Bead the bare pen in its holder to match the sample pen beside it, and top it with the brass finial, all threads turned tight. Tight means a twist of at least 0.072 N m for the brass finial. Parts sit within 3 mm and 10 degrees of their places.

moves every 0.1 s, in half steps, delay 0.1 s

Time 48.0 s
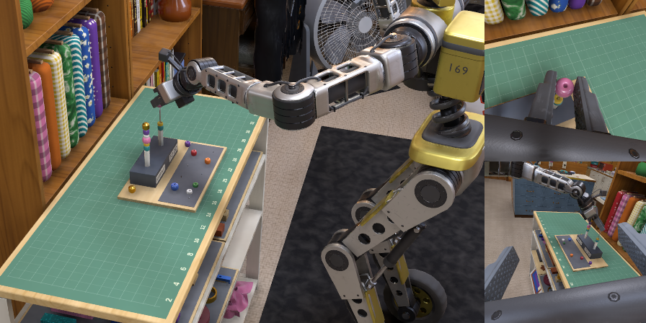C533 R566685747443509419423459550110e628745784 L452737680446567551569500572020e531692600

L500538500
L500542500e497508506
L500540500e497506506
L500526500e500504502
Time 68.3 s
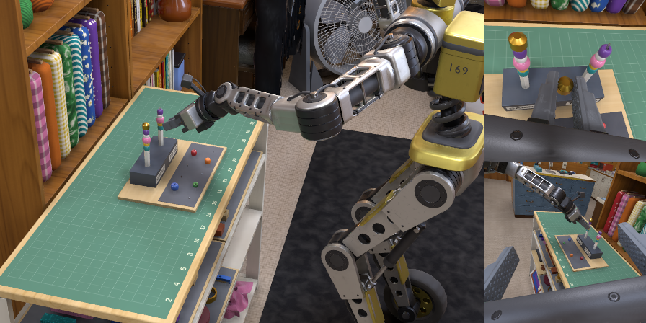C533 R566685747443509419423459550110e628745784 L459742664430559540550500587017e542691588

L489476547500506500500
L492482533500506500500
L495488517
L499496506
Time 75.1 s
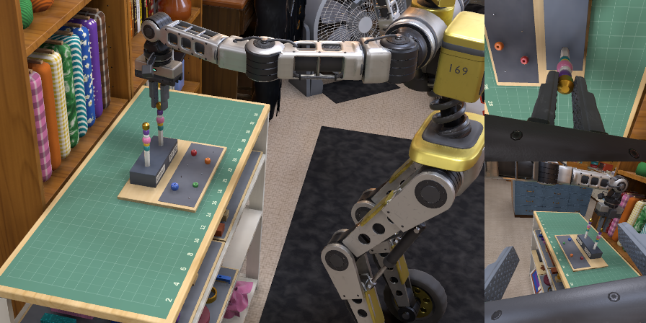C533 R566685747443509419423459550110e627745784 L453740679500600500410500543016e516687643

L500500500500608502500
L500500500500606500500
L500500500500606500500
L500500500500608500500
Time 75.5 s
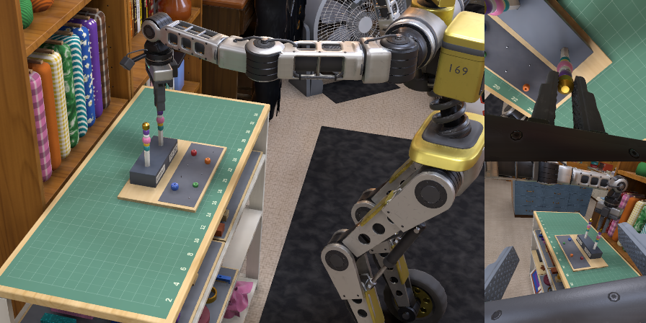C533 R566685747443509419423459550110e627745784 L453740679500600500480500598016e516687643

L500500500500608500500
L500500500500606502500
L500500500500606502500
L500500500500608500500
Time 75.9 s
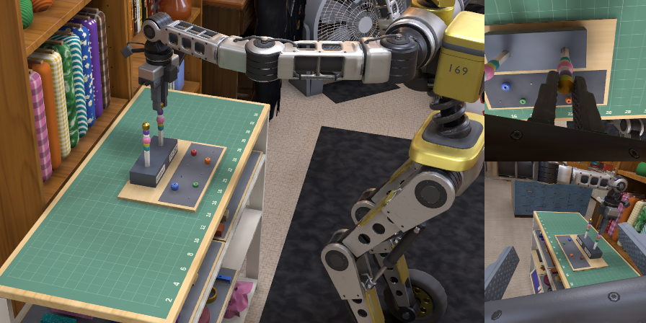C533 R566685747443509419423459550110e627745784 L453740679500600500549500587016e516687643

L498500500500608500500
L498500500500608500500
L500500500500606502500
L500500500500606502500
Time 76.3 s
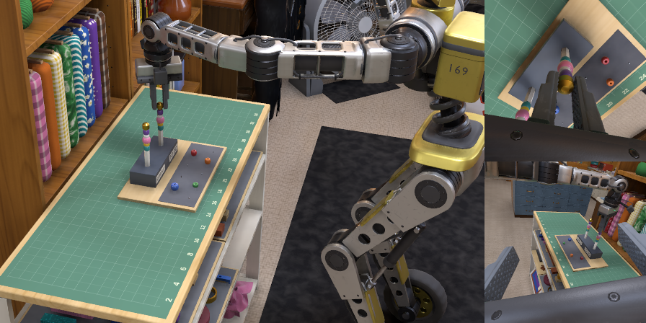C533 R566685747443509419423459550110e627745784 L453740679501600500599499512016e516686643

L498500500500608500500
L498500500500608500500
L500500500500606502500
L500500500500606502500
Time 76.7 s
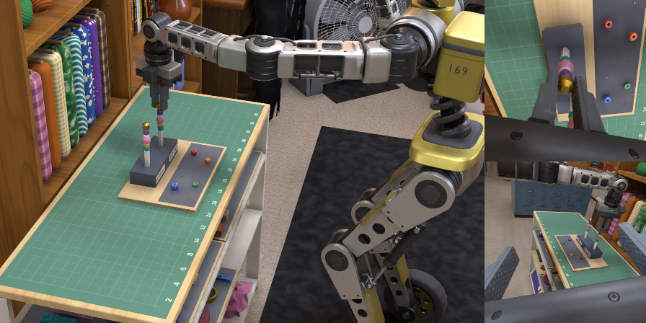C533 R566685747443509419423459550110e627745784 L453740679500600500577500436016e516686643

L500500500500608500500
L500500500500608500500
L500500500500606500500
L500500500500600500500
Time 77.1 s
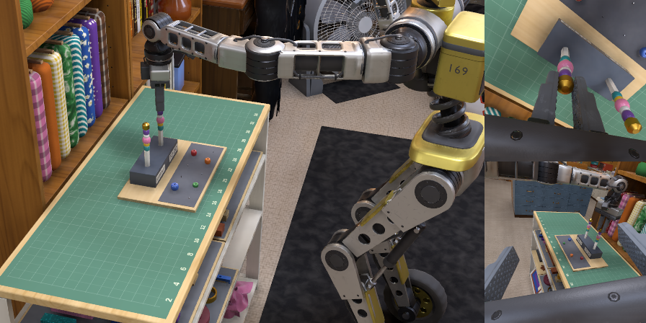C533 R566685747443509419423459550110e627745784 L453740679500600500515500401016e516686643

L500500500500562500500
hold
L500500500500502500500
hold
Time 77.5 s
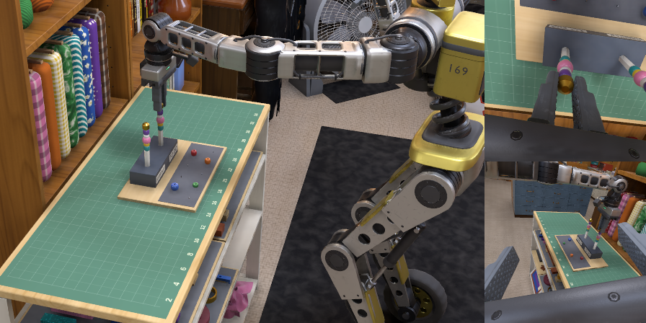C533 R566685747443509419423459550110e627745784 L453740679500600500468500405016e516686643

L500500500500492500510
L500500500500454500500
L500500500500414500500
L500500500500398500500
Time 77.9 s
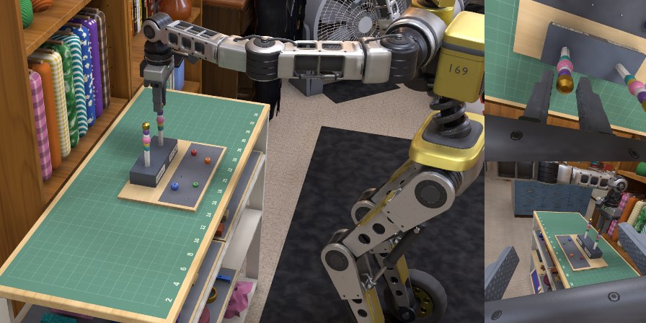C533 R566685747443509419423459550110e627745784 L453740679500600500492500400026e516686643

L500500502500394500500
L500500502500392500500
L500500500500392500500
L500500498500394500500
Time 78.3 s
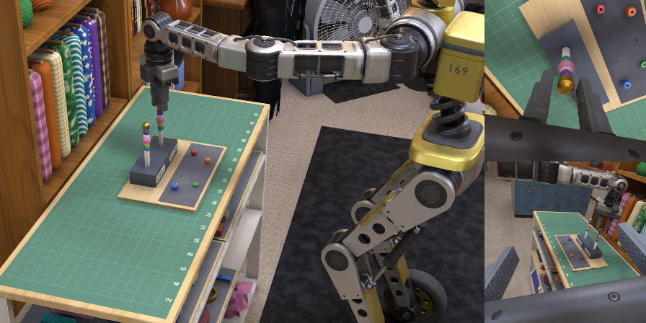C533 R566685747443509419423459550110e627745784 L453740679500600500567500426026e516686643

L500500500500394500500
L500500500500392500500
L500500500500392500500
L500500500500394500500
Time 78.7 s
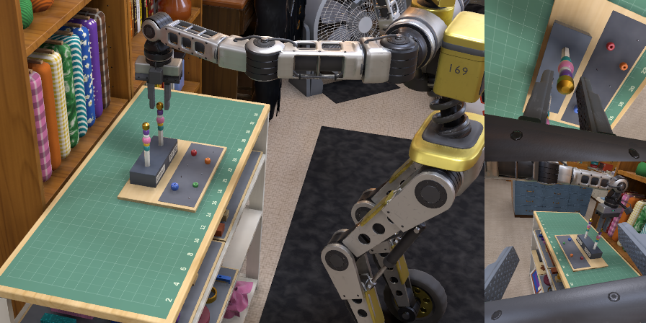C533 R566685747443509419423459550110e627745784 L453740679500600500600500499026e516686643

L500500500500394500500
L500500500500394500500
L500500500500392500500
L500500500500392500500
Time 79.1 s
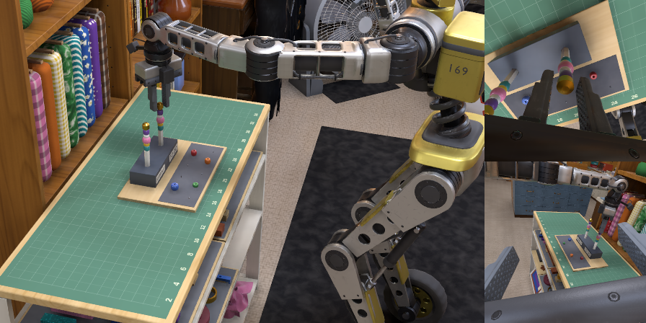C533 R566685747443509419423459550110e627745784 L453740679500600500576500565026e516687644

L500500500500394500500
L500500500500394500500
L500500500500392500500
L500500498500392500500
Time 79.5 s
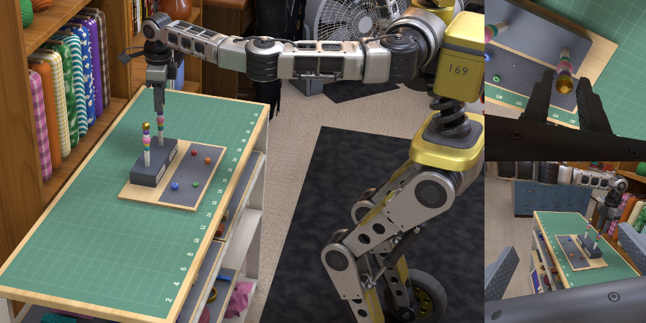C533 R566685747443509419423459550110e627745784 L453740679500600500494500600026e516687644

L500500498500394500500
L500500500500394500500
L500500502500394500500
L500500502500392500500
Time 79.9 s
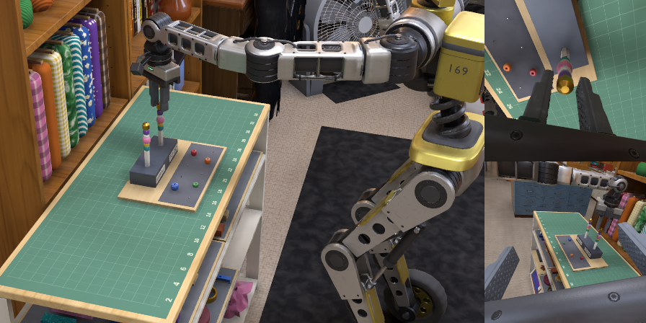C533 R566685747443509419423459550110e627745784 L453740679500600500423500563026e516687643

L502500500500392500500
L502500500500394500500
L500500500500394500500
L500502500500392500500
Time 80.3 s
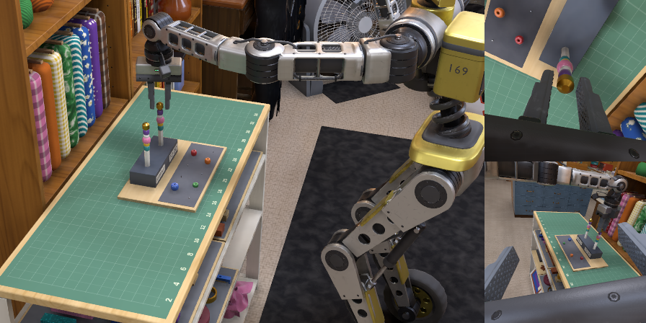C533 R566685747443509419423459550110e627745784 L453740679500600500401500487026e516687643

L500502500500400498500
L500500500500438498500
L500498500
hold
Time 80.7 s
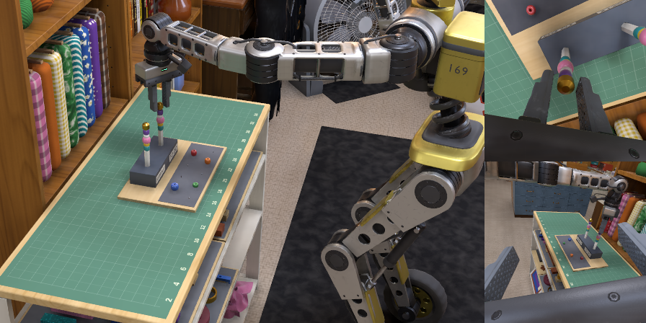C533 R566685747443509419423459550110e627745784 L453740679501600500425500434026e516688644

hold
L500500500500546502483
L500500500500592502500
L500500500500606500500
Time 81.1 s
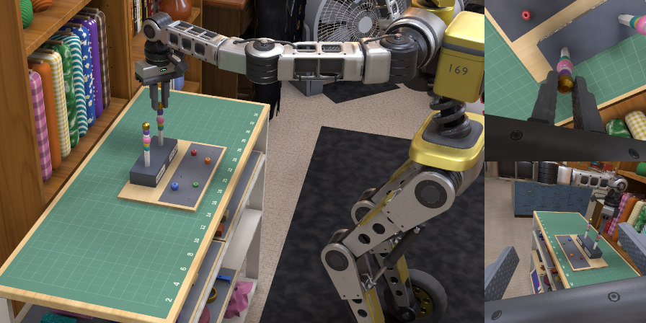C533 R566685747443509419423459550110e627745784 L453740679500600500416500445017e516688643

L498500500500606500500
L500500500500606500493
L500500500500608500500
L500500500500608500500
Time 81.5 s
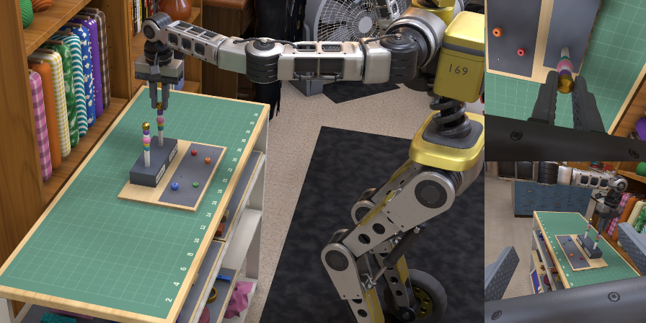C533 R566685747443509419423459550110e627745784 L453740679500600500406500533017e516687643

L500500500500606500500
L500500500500608502500
L500500500500608502500
L500500500500606500500
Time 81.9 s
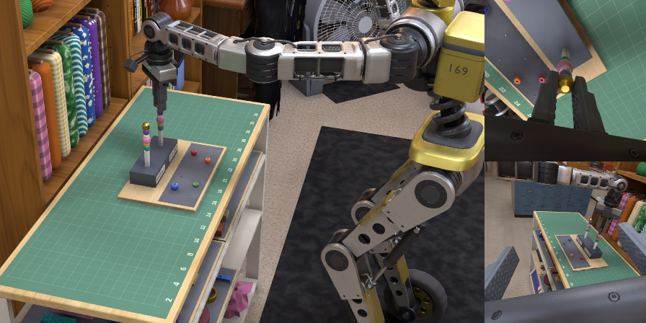C533 R566685747443509419423459550110e627745784 L453740679500600500461500592017e516687643

L498500500500606500500
L500500500500608500500
L500500500500608500500
L500500500500606500500
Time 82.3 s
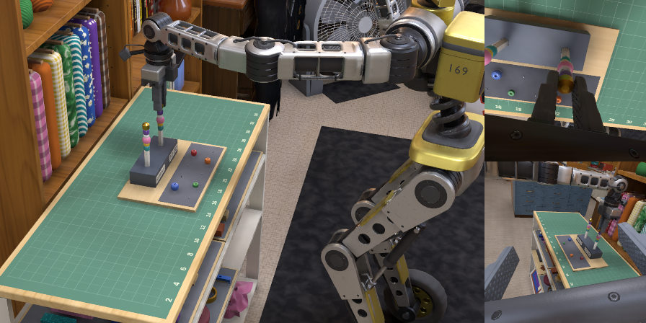C533 R566685747443509419423459550110e627745784 L453740679500600500541500591017e516687643

L500500500500606500500
L500500500500608500500
L500500500500608500500
L500500500500606500500
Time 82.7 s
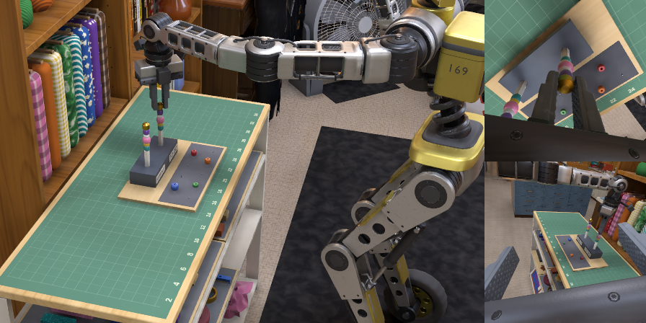C533 R566685747443509419423459550110e627745784 L453740679500600500595500532017e516687643

L500500500500606500500
L500500500500608500500
L500500500500608500500
L500500500500608500500
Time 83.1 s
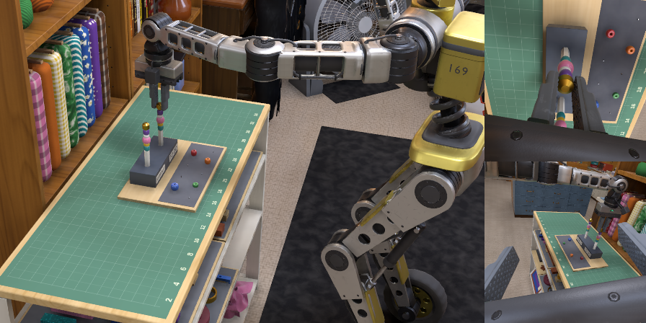C533 R566685747443509419423459550110e627745784 L453740679500600500593500462017e516687643

L500500500500606500500
L500500500500606500500
L500500500500608500500
L500500500500608500500
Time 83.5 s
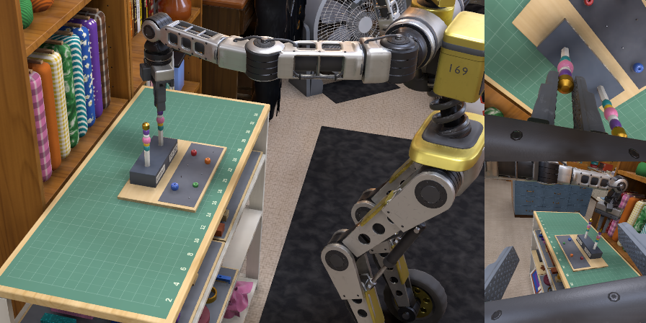C533 R566685747443509419423459550110e627745784 L453740679500600500535500406017e516686643

L500500500500600500500
L500500500500562500500
hold
hold
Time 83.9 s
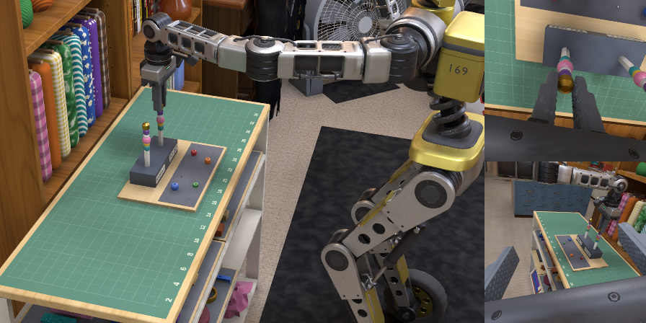C533 R566685747443509419423459550110e627745784 L453740679500600500468500405017e516686643

hold
L500500500500454500510
L500500500500408500509
L500500500500394500500
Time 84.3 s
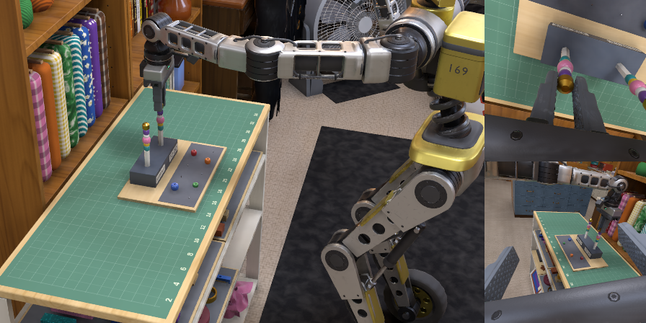C533 R566685747443509419423459550110e627745784 L453740679500600500492500400027e516686643

L500500500500394500500
L500500500500394500500
L500500500500392500500
L500500500500392500500
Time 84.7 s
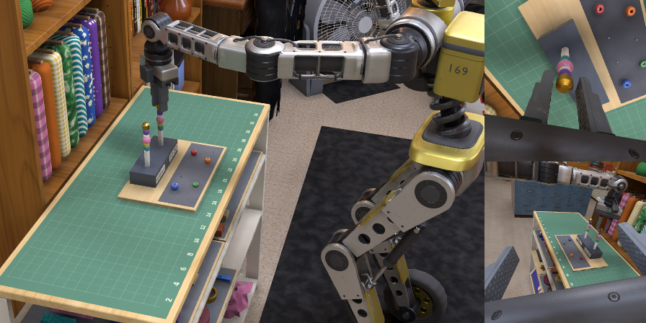C533 R566685747443509419423459550110e627745784 L453740679500600500567500426026e516687643

L500500500500394500500
L500500500500394500500
L500500500500392500500
L500500500500392500500
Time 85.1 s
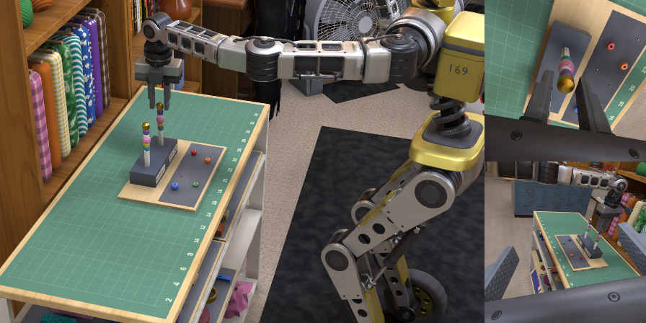C533 R566685747443509419423459550110e627745784 L453740679500600500600500499026e516687643

L500500500500392500500
L500502500500394500500
L500502500500394500500
L500500500500392500500
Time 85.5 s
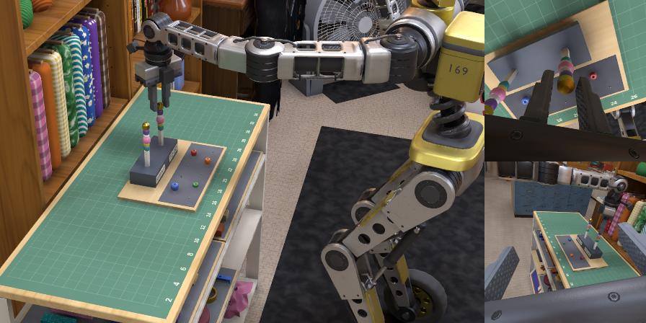C533 R566685747443509419423459550110e627745784 L453741679500600500569500572026e516687643

L500500500500392500500
L500500500500394500500
L500500500500394500500
L500500500500392500500
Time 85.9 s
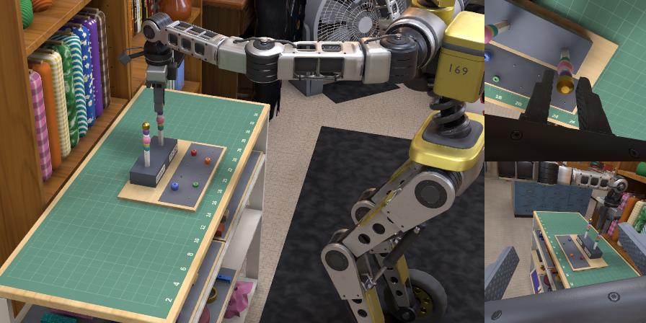C533 R566685747443509419423459550110e627745784 L453740679500600500504500600026e516687643

L500500500500392500500e500496498
L500500500500394500500
L500500500500394500500
L500500500500392500500
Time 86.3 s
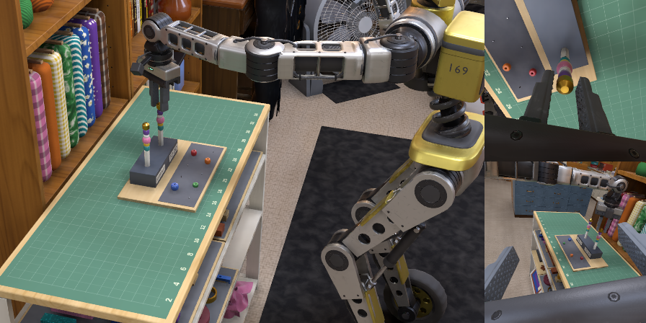C533 R566685747443509419423459550110e628745784 L453740679500600500423500563026e516687643

L500500500500392500500
L500500500500392500500
L500500500500394498500
L502500500500394498500
